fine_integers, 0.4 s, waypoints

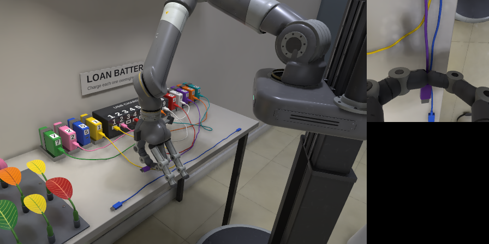R 443 131 54, -6 3 -100, -88 47 7, 0, tips 0 -12 158, 30 116 164, 0 8 160, -30 120 161. Base. Camera 223 848 608, 16 -88 -46, -97 -22 8
44257,13122,5445,16020,-26638,-927,0,0,-1188,15784,3034,11586,16449,0,789,16004,-3034,11984,16077,0,0,0

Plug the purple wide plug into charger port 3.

44250,13158,8718,16016,-26605,-949,0,0,-478,15385,3034,11858,16247,0,-213,15402,-3034,11484,16477,42,-1,2
